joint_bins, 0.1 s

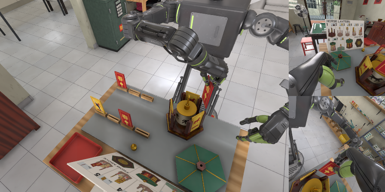R joints 101 6 -81 71 131 -78 -53, 409 117 287, -5 6 -100, -51 86 7, 0, tips 14 40 124, 23 54 125, 6 54 125, -10 43 56, -22 41 51. L joints 26 76 -25 111 94 -46 35, 469 277 163, 0 -65 -76, -100 0 1, 34, tips 15 -13 124, 15 -80 125, 6 -44 74, -10 -40 66, -21 -39 60. Torso joints 407. Base. Camera 876 152 732, -53 -37 -76, -50 86 -8

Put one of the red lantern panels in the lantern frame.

125 129 127 131 126 131 128 0 128 128 128 128 128 128 128 128 128 128 128 128 128 128 128 128 128 128 128 128 128 128 90 128 128 128 128 128 128 128 128 128 128 128 128 128 128 128 128 128 128 128
